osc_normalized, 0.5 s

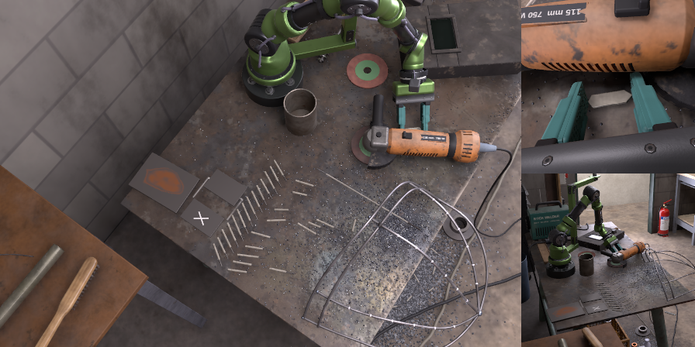R 238 328 21, 72 -9 -69, -12 -99 0, 48. Camera 815 -46 1249, -40 -3 -92, 16 98 -10

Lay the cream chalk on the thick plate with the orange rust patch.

[-0.089, 0.014, 0.218, 0.000, 0.000, 0.000, 0.20]
